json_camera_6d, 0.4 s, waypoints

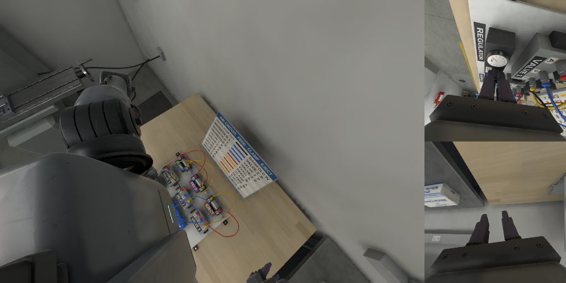R 233 513 603, 63 2 78, -53 -72 45, 31. L -307 249 862, 37 73 57, 79 -57 22, 12. Base. Head 68 69. Camera 964, 0 -36 -93
{"right": {"position": [0.233, 0.513, 0.603], "rotation": [-0.567, 0.694, 0.443, -0.530, -0.720, 0.448], "gripper": 0.031}, "left": {"position": [-0.307, 0.249, 0.862], "rotation": [-0.485, -0.375, 0.790, 0.794, -0.568, 0.218], "gripper": 0.012}, "base": [0.000, 0.000, 0.000], "head": [1.186, 1.201]}

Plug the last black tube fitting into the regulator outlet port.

{"right": {"position": [0.233, 0.513, 0.603], "rotation": [-0.567, 0.694, 0.444, -0.530, -0.720, 0.448], "gripper": 0.031}, "left": {"position": [-0.307, 0.248, 0.860], "rotation": [-0.485, -0.368, 0.793, 0.794, -0.566, 0.222], "gripper": 0.031}, "base": [0.000, 0.000, 0.000], "head": [1.185, 1.201]}
